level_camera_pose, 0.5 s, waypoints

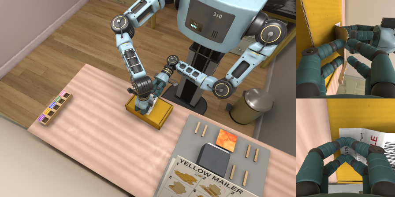R -24 826 382, -2 100 -3, 55 4 83, 0, tips 19 -4 130, 19 5 130, -19 4 130, -19 -5 130. L 23 800 453, -54 23 -81, -13 -97 -19, 4, tips 19 11 129, 19 -10 129, -19 -11 129, -19 11 129. Base. Camera 911, 0 88 48, 100 0 0
R494706345498600497555504583000t500500500i500500500m500500500r500500500 L506700363446523419487403481004t500500500i500500500m500500500r500500500 B500500500

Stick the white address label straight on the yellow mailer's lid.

R494708345498600497555503583000t500523484i500465473m500465473r500534473 L509700368446523419487403481004
